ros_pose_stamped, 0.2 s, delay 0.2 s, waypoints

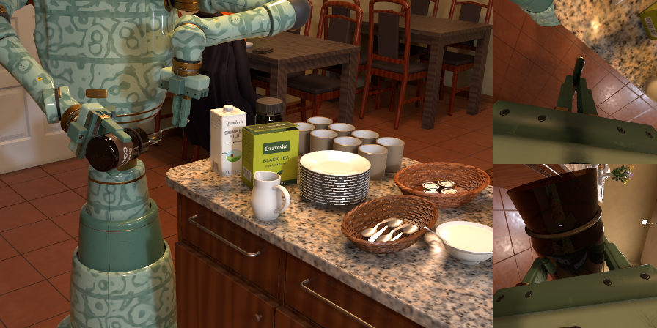R 586 181 1086, 54 77 -33, 4 36 93, 72. L 336 264 1087, -1 -14 -99, 37 92 -13, 9. Camera 1774 534 1533, -93 -7 -36, -8 100 2
right_pose: {position: {x: 0.5857, y: 0.1814, z: 1.0857}, orientation: {x: 0.176, y: 0.796, z: 0.536, w: 0.221}}
right_gripper: {position: 0.0722}
left_pose: {position: {x: 0.3364, y: 0.2640, z: 1.0865}, orientation: {x: 0.187, y: 0.980, z: -0.069, w: 0.008}}
left_gripper: {position: 0.0090}

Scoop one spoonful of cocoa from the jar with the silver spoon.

right_pose: {position: {x: 0.5849, y: 0.1814, z: 1.0859}, orientation: {x: 0.177, y: 0.796, z: 0.536, w: 0.219}}
right_gripper: {position: 0.0628}
left_pose: {position: {x: 0.3362, y: 0.2639, z: 1.0867}, orientation: {x: 0.188, y: 0.980, z: -0.069, w: 0.008}}
left_gripper: {position: 0.0004}
